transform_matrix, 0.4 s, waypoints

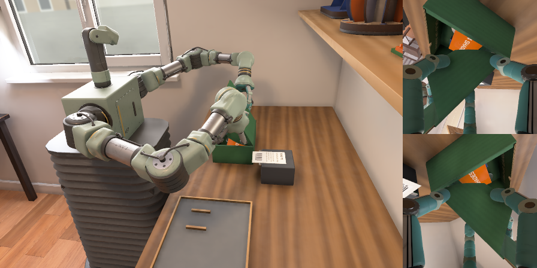R 524 4 141, 3 66 -76, -48 67 57, 69, tips 0 -42 147, 37 22 147, -38 21 147. L 532 243 140, -3 -65 -76, 52 64 -57, 69, tips 0 42 146, 36 -21 147, -38 -22 146. Base. Camera 596 -934 622, -19 87 -46, 98 18 -7
right matrix: -0.877 -0.479 0.025 0.524 -0.347 0.671 0.655 0.004 -0.331 0.566 -0.755 0.141; gripper: 0.069; thumb: 0.000 -0.042 0.147; index: 0.037 0.022 0.147; middle: -0.038 0.021 0.147
left matrix: -0.852 0.522 -0.026 0.532 0.409 0.636 -0.655 0.243 -0.325 -0.569 -0.756 0.140; gripper: 0.069; thumb: 0.000 0.042 0.146; index: 0.036 -0.021 0.147; middle: -0.038 -0.022 0.146
base: 0.000 0.000 0.000

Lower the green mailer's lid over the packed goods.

right matrix: -0.832 -0.553 -0.049 0.513 -0.445 0.612 0.654 0.003 -0.331 0.566 -0.755 0.105; gripper: 0.068; index: 0.036 0.022 0.147; middle: -0.036 0.021 0.147
left matrix: -0.801 0.590 -0.100 0.520 0.502 0.570 -0.650 0.246 -0.327 -0.571 -0.753 0.104; gripper: 0.068; index: 0.036 -0.023 0.147; middle: -0.035 -0.020 0.146
